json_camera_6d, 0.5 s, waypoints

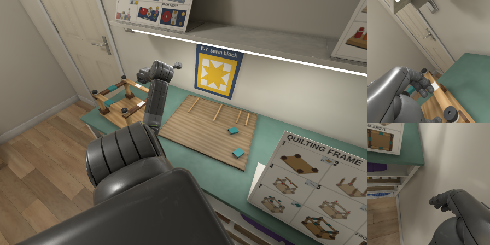R 431 488 103, -24 73 64, 92 -4 39, 96, tips 15 -12 123, 21 106 124, 4 106 125, -13 107 122, -28 104 102. L -175 -192 760, -21 43 88, 60 76 -23, 43, tips 15 -17 124, 24 -75 125, 6 -76 125, -10 -40 66, -21 -39 59. Base. Head 62 46. Camera 619, 0 -70 -72
{"right": {"position": [0.431, 0.488, 0.103], "rotation": [-0.314, -0.682, 0.660, 0.918, -0.042, 0.394], "gripper": 0.096, "thumb": [0.015, -0.012, 0.123], "index": [0.021, 0.106, 0.124], "middle": [0.004, 0.106, 0.125], "ring": [-0.013, 0.107, 0.122], "little": [-0.028, 0.104, 0.102]}, "left": {"position": [-0.175, -0.192, 0.760], "rotation": [0.769, -0.482, 0.421, 0.603, 0.764, -0.227], "gripper": 0.043, "thumb": [0.015, -0.017, 0.124], "index": [0.024, -0.075, 0.125], "middle": [0.006, -0.076, 0.125], "ring": [-0.010, -0.040, 0.066], "little": [-0.021, -0.039, 0.059]}, "base": [0.000, 0.000, 0.000], "head": [1.082, 0.800]}

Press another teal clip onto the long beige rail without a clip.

{"right": {"position": [0.431, 0.488, 0.103], "rotation": [-0.314, -0.681, 0.661, 0.918, -0.042, 0.393], "gripper": 0.096, "thumb": [0.015, -0.012, 0.123], "index": [0.021, 0.106, 0.124], "middle": [0.004, 0.106, 0.125], "ring": [-0.013, 0.107, 0.122], "little": [-0.028, 0.104, 0.102]}, "left": {"position": [0.018, -0.135, 0.725], "rotation": [0.874, -0.364, 0.323, 0.455, 0.845, -0.281], "gripper": 0.043, "thumb": [0.015, -0.017, 0.124], "index": [0.024, -0.075, 0.125], "middle": [0.006, -0.076, 0.125], "ring": [-0.010, -0.040, 0.066], "little": [-0.021, -0.040, 0.059]}, "base": [0.000, 0.000, 0.000], "head": [1.082, 0.800]}
